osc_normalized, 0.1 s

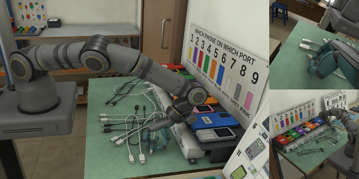R 445 -220 9, -11 -36 -93, -95 31 -1, 1, tips 15 29 90, 15 48 91, 5 36 63. Base. Camera 298 -731 502, 14 88 -46, 99 -14 1

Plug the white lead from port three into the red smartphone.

[-0.009, 0.004, 0.006, 0.001, 0.005, 0.000, 0.91, 0.000, 0.000, 0.000, -0.002, 0.006, 0.005, 0.000, 0.000, 0.000, 0.000, 0.000, 0.000]
